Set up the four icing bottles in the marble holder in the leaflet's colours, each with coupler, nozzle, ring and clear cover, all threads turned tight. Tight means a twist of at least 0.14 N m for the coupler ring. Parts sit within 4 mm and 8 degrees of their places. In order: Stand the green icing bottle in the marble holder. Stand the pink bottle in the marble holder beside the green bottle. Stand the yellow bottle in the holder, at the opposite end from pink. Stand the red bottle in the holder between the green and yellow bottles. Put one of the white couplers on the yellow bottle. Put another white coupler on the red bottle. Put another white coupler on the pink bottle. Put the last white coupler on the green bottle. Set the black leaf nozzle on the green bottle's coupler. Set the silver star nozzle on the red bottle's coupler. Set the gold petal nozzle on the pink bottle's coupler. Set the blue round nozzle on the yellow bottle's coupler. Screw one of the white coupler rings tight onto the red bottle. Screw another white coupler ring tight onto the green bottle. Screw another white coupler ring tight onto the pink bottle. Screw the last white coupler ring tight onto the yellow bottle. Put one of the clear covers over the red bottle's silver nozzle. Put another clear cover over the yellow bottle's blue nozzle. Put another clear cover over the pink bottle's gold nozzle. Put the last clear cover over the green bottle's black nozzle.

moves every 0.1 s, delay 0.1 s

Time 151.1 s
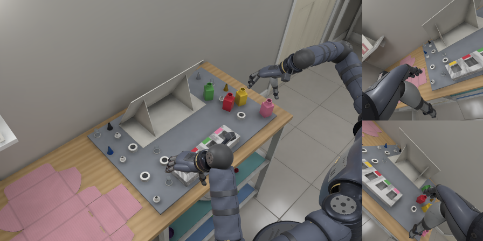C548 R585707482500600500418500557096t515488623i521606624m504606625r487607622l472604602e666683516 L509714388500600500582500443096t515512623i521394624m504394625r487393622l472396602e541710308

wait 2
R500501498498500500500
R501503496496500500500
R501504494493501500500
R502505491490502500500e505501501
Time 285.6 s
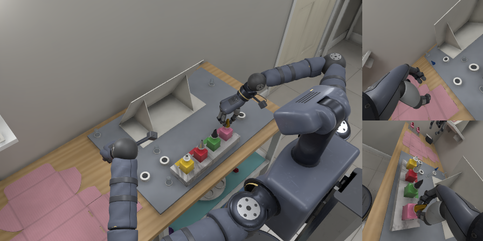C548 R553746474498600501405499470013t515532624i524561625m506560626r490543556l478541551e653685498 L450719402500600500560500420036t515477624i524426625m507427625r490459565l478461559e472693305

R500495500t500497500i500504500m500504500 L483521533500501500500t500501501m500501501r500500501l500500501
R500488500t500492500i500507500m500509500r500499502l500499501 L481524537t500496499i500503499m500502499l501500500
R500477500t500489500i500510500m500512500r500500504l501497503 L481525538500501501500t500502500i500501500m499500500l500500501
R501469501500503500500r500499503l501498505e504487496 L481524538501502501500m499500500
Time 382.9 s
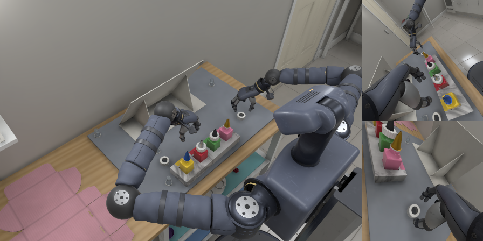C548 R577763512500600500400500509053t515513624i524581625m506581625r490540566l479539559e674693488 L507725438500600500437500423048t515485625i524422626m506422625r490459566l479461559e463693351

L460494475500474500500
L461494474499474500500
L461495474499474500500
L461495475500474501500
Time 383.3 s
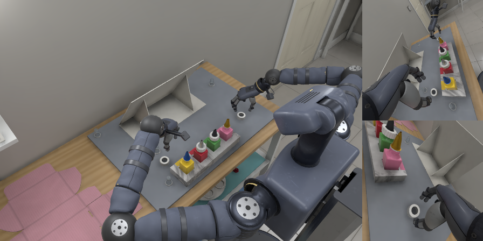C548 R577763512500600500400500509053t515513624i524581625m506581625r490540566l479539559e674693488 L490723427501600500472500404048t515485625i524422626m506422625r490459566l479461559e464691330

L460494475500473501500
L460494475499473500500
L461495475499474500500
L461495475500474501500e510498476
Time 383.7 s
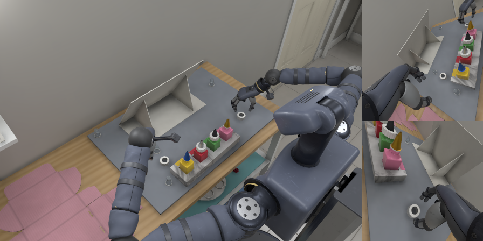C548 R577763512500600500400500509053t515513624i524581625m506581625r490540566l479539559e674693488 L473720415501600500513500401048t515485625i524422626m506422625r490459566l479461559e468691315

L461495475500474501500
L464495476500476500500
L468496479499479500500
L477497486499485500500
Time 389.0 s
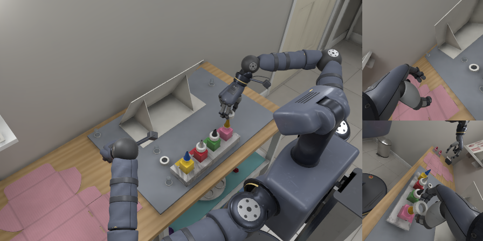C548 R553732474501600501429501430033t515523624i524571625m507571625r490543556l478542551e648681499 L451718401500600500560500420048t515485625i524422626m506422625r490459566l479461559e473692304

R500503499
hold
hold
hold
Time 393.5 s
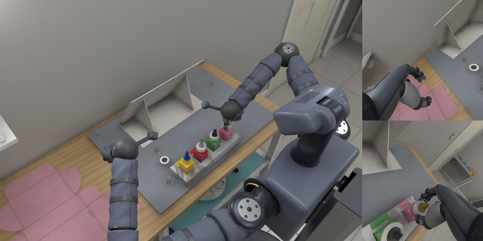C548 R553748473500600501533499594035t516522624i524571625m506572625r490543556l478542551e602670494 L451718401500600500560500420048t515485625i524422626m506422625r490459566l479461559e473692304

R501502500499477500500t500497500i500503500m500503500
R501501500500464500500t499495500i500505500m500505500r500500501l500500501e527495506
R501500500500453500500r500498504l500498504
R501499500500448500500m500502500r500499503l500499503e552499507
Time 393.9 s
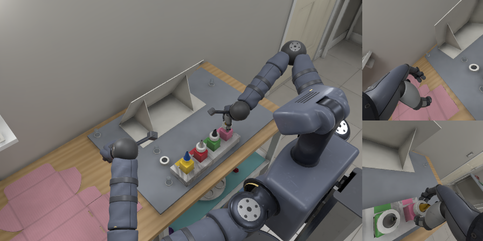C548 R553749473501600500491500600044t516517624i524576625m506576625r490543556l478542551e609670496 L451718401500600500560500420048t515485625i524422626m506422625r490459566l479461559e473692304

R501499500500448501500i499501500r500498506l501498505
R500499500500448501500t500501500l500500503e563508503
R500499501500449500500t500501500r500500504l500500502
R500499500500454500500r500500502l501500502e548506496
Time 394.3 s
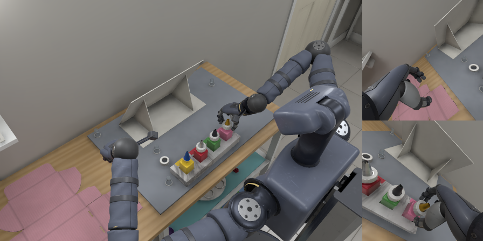C548 R553748473501600500423500564046t515516624i523577625m506577625r490540563l478540557e633671498 L451717401500600500560500420048t515485625i524422626m506422625r490459566l479461559e473692304

R500499500499459501500r500500502e532497492
R500499500499463501500r500500502
R500499501499468500500l500500501
R499499502499471500500r500500501l500499501e506501499
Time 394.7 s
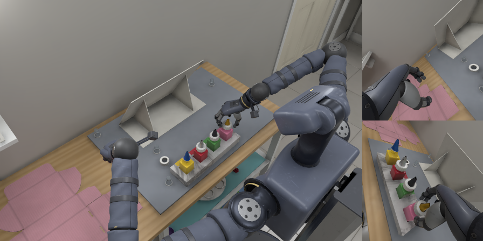C548 R553748473501600501400501508046t515517624i523577625m506577625r490540565l479540558e647671496 L451718401500600500560500420048t515485625i524422626m506422625r490459566l479461559e473692304

R499499502500472501500e505515503
R500500501500470501500e505528507
R500500501500468500500e500534509
R500500500500467500500e493531508
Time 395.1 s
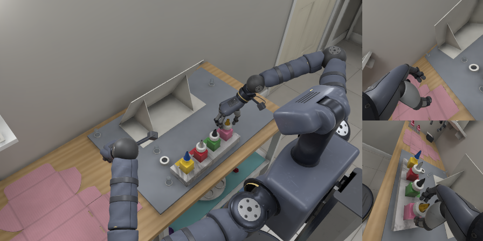C548 R553748473501600500409501459046t515517624i523577625m506577625r490540566l478539559e649680498 L451717401500600500560500420048t515485625i524422626m506422625r490459566l479461559e473691304

R500500500500462500500e486531508
R500500500500454500500
R500500500500449500500
R499499499500447500500
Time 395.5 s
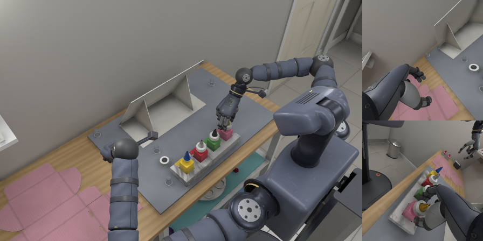C548 R553748474500600501445500417046t515517624i523577625m506577625r490540566l478539559e643689501 L451718401500600500560500420048t515485625i524422626m506422625r490459566l479461559e473692304

R499500499500455500500
R500500500500467499500e468499501
R501500500500481499500 Le500498500
hold
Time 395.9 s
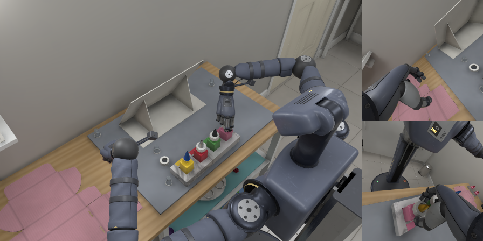C548 R553748473500600500501500400046t515517624i523577625m506577625r490540566l478539559e627692502 L451718401500600500560500420048t515485625i524422626m506422625r490459566l479461559e473693304

R501500500501499500500
hold
Rt500501500
Rt500505500i500495500m500496500
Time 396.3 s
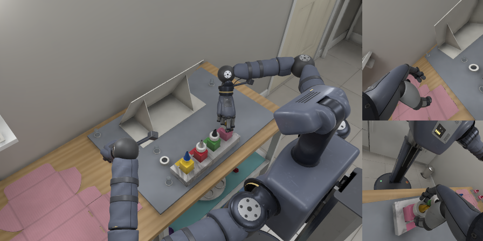C548 R553748473500600500504500400046t515517624i523577625m506577625r490540566l478539559e625690502 L451718401500600500560500420048t515485625i524422626m506422625r490459566l479461559e473692304

hold
R500500500500501500500t500504500i500495500m500496500
Rt500499500i500496500m500496500
R500500500500506500500i501500500m500496500
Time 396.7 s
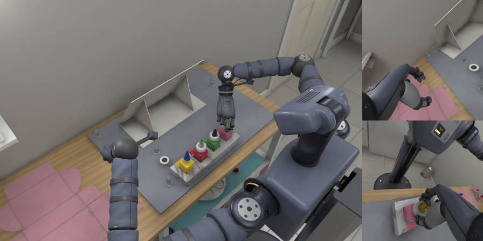C548 R553748473500600500503500400038t515520624i523572625m506573625r490540566l478539559e625690502 L451718401500600500560500420048t515485625i524422626m506422625r490459566l479461559e473692304

R500500500500515500500t500501500m500501500
R500500501500528500500t501514498i499495499m500497499r500500498l501500499
R501500501500541500500t501521495i498490498m500492497r500500497l501500497
R501500500500549500500t501516496i499491498m500493498r500500497
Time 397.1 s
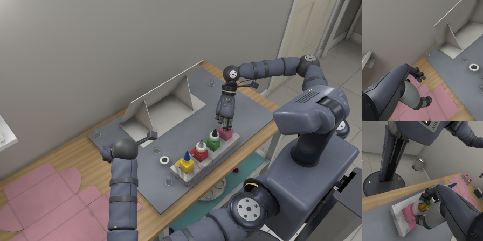C548 R553748474501600500472501404035t515522624i524572625m506572625r490540565l479539559e631691502 L451718401500600500560500420048t515485625i524422626m506422625r490459566l479461559e473692304

R501500499500551501500t502518496i499490498m499492498r500500497l501500497e541491492
R501500499500547501500t503521494i499487497m499490497r500500497
R500499499500540501500t504524493i498486497m500489496r500500497l501501498e523485492
R500500499500536500500t504526492m500488496r500500497l500500498
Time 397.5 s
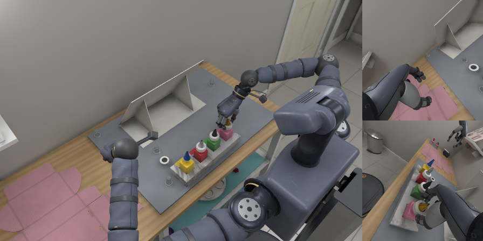C548 R553748474501600500415501447033t514523624i524571625m506571625r490540561l479539555e648688500 L451718401500600500560500420048t515485625i524422626m506422625r490459566l479461559e473692304

R500500500500535500500l500500498
R500500499500535500500t504523494i498487497m500490497r500501497l500500498e506498499
R500500499500534500500t504525492i498486496m500489496l500501498
R500500499500536500500
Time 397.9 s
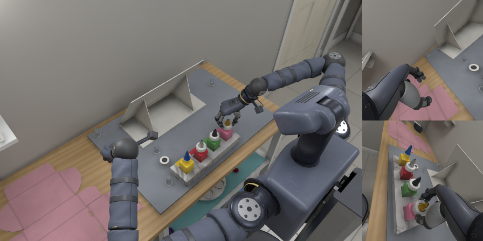C548 R553748473501600500400501502033t514523624i524571625m506571625r490541558l479540552e652684498 L451717401500600500560500420048t515485625i524422626m506422625r490459566l479461559e473692304

R500500500501539500500r500501499l500501499
R499500500501542500500l500501499
R499500500500547500500
R499500500500551500500r499501499l500501500
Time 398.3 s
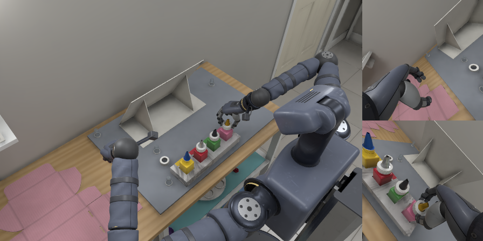C548 R553748473500600499421500561033t515523624i524571625m506571624r490542557l478541551e641684501 L451718401500600500560500420048t515485625i524422626m506422625r490459566l479461559e473692304

R500500500501553499500e436495504
R500500500501553499500
R499499500500553499500e439487492
R500500499500551499500e445469485
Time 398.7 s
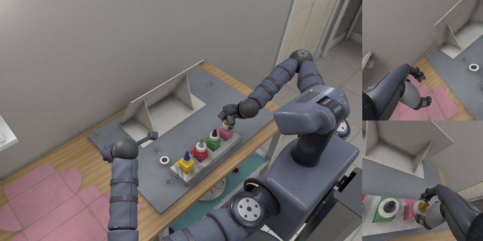C548 R553748473499600499478500598033t515523624i524571625m506571624r490542556l478542551e621683501 L451718401500600500560500420048t515485625i524422626m506422625r490459566l479461559e473692304

R500500500501541498500e457466482
R500499500500529498500e473478486
R501499500500516499500
R501499500500506499500t504523494i499487497m499490497r500501499
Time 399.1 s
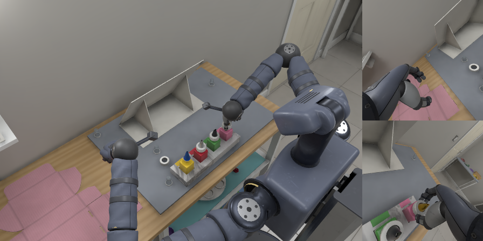C548 R552748473499600500532500595033t515523624i524571625m506571624r490542556l478542551e604672495 L451718401500600500560500420048t515485625i524422626m506422625r490459566l479461559e473692304

Rt503517496i499490498m499493498
hold
Rm500493498
hold
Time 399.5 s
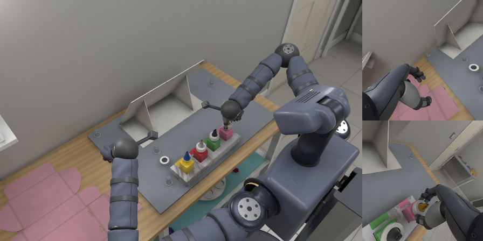C548 R553748473500600500534500594033t515523624i524572625m505571624r490543556l478542551e603672495 L451718401500600500560500420048t515485625i524422626m506422625r490459566l479461559e473692304

Rt501510498i499494499m500496499
Rt500501500i500499500m500499500
R501500500500495500500t500499500i500501500m500501500
R500500500500486500500t500498500i500503500m500503500
R500499500500475500500t500497500i500504500m500504500
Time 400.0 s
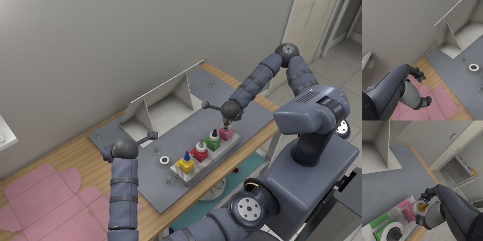C548 R553748473500600500531500595036t515521624i524573625m506572625r490543556l478542551e603672495 L451718401500600500560500420048t515485625i524422626m506422625r490459566l479461559e473692304

R501500500500461500500t500496500i500504500m500504500e530495506
R501500501500451500500t500497500i500502500
R501500500500448500500t500498500r500499502l500499501e555501508
R501500500499448501500r501497503l500500503
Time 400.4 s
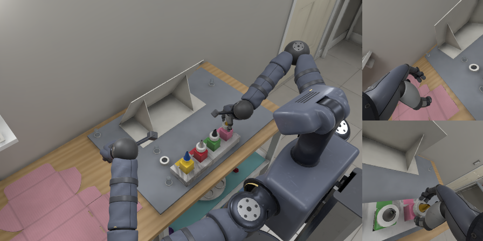C548 R553748473501600500468500595045t515517624i524577625m506576625r490543556l478542551e621671498 L451718401500600500560500420048t515485625i524422626m506422625r490459566l479461559e473692304

R501500499499447500500r500498506l500499503e563509501
R501499500500449500500m501501500r500499504l501498506
R500499500500454501500e544504494
R500500500499459501500r500500502l500500503e529497492
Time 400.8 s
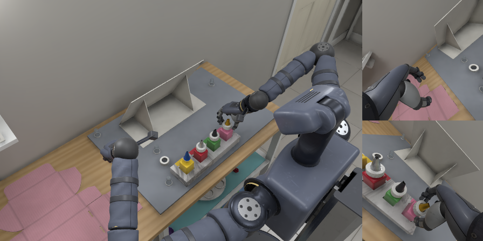C548 R553748473502600500415501553045t515516624i524577625m506577625r490540561l478540555e640674498 L451717401500600500560500420048t515485625i524422626m506422625r490459566l479461559e473692304

R499500500499464501500r500500502l500500502
R499499501499468501500r500500502
R500499502500470500500r500500502e506506500
R500500502500471500500r500500502e504519504
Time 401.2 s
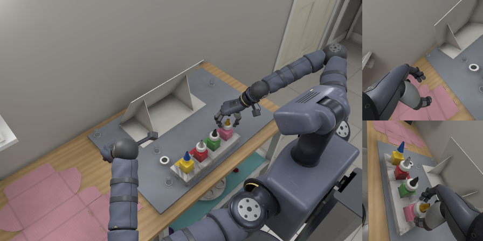C548 R553748473501600500400501493046t515516624i524577625m507577625r490540564l478539559e650673496 L451718401500600500560500420048t515485625i524422626m506422625r490459566l479461559e473692304

R500501500499469500500r500500502e502529507
R500500500500466500500e496532508
R500500500500464501500e491531508
R500500500500458500500
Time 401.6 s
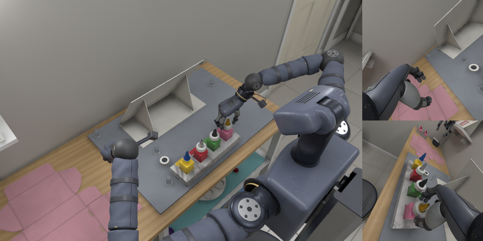C548 R553748473501600501411501454046t515516624i524577625m507577625r490540566l478539559e649683499 L451718401500600500560500420048t515485625i524422626m506422625r490459566l479461559e473692304

R500500500500452500500
R499500500499449500500e460506507
R499500500500451500500
R499500500500460500500
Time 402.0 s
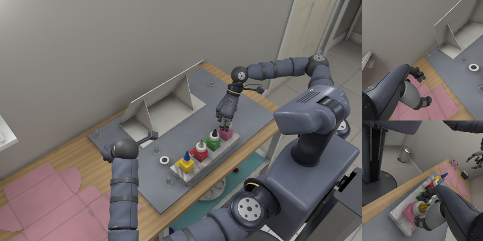C548 R553748473500600500461500408046t515516624i524577625m507577625r490540566l478539559e637690502 L451718401500600500560500420048t515485625i524422626m506422625r490459566l479461559e473692304

R500500499500472499500
R501500500501486499500
R501500500501496500500
hold
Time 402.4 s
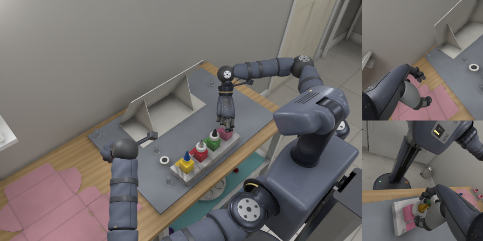C548 R553748473500600500505500400046t515516624i524577625m507577625r490540566l478539559e625691502 L451718401500600500560500420048t515485625i524422626m506422625r490459566l479461559e473692304

hold
Rt500504500i500496500m500497500
R500500501500501500500t500505500i500495500m500496500
Ri500495500m500496500
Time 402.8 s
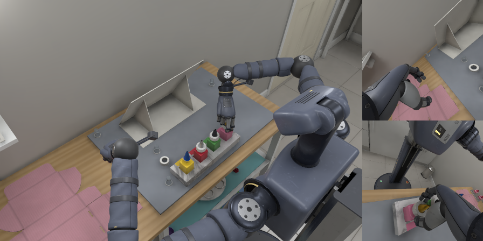C548 R553748473500600500504500400040t515519624i524574625m507575625r490540566l478539559e625691502 L451718401500600500560500420048t515485625i524422626m506422625r490459566l479461559e473692304

R500500500500503500500t500504500i500495500m500496500
R500500499500510500500t500499500i500495500m500496500e509497500
R500500500500519500500i499500500m500496500
R500500500500533500500t501507499i499497499m500499500
